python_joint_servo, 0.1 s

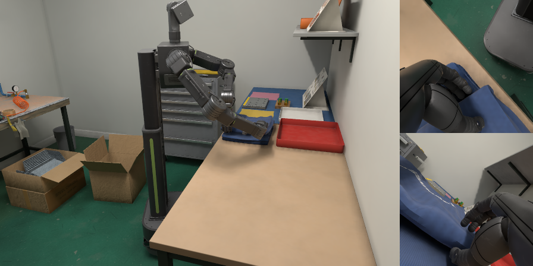R joints 39 40 -69 63 -19 46 62, 528 -133 863, 22 61 -77, 26 72 64, 33, tips 13 19 104, 18 64 105, 3 65 105, -11 62 102, -24 64 92. L joints 73 -2 -114 91 70 -71 -9, 340 -54 866, 22 61 -76, 26 72 65, 36, tips 13 -16 104, 17 -64 105, 3 -66 105, -11 -66 102, -23 -68 92. Torso joints 824. Base. Camera 139 -1720 1496, 2 93 -37, 100 -3 -2
right.servo_j([0.675, 0.693, -1.201, 1.094, -0.328, 0.807, 1.078])
right.gripper.move(0.033)
right.move_thumb(0.013, 0.019, 0.104)
right.move_index(0.018, 0.064, 0.105)
right.move_middle(0.003, 0.065, 0.105)
right.move_ring(-0.011, 0.062, 0.102)
right.move_little(-0.024, 0.064, 0.092)
left.servo_j([1.273, -0.037, -1.995, 1.595, 1.223, -1.240, -0.154])
left.gripper.move(0.036)
left.move_thumb(0.013, -0.016, 0.104)
left.move_index(0.017, -0.064, 0.105)
left.move_middle(0.003, -0.066, 0.105)
left.move_ring(-0.011, -0.066, 0.102)
left.move_little(-0.023, -0.068, 0.092)
torso.move(0.824)
base.move(0.000, 0.000, 0.000)

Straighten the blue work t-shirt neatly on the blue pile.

right.servo_j([0.677, 0.682, -1.203, 1.086, -0.330, 0.804, 1.077])
right.gripper.move(0.019)
right.move_thumb(0.014, 0.028, 0.103)
right.move_index(0.018, 0.058, 0.104)
right.move_middle(0.003, 0.062, 0.104)
right.move_ring(-0.011, 0.059, 0.102)
right.move_little(-0.024, 0.061, 0.092)
left.servo_j([1.264, -0.023, -1.989, 1.599, 1.211, -1.245, -0.160])
left.gripper.move(0.033)
left.move_thumb(0.013, -0.018, 0.104)
left.move_index(0.017, -0.062, 0.105)
left.move_middle(0.003, -0.064, 0.105)
left.move_ring(-0.011, -0.063, 0.102)
left.move_little(-0.023, -0.067, 0.092)
